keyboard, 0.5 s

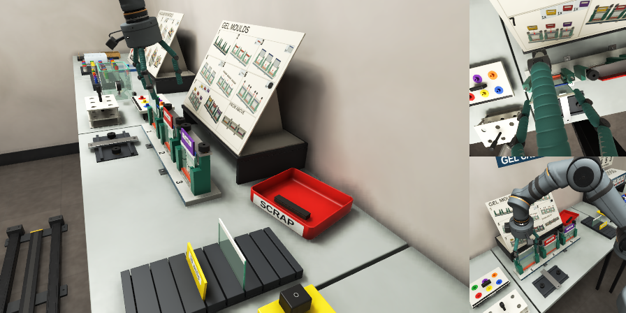R -225 250 906, 19 98 10, 82 -10 -56, 115. Base. Camera 399, 1 47 88, 100 -2 0

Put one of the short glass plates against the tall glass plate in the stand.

> d1 f13 w1 x5
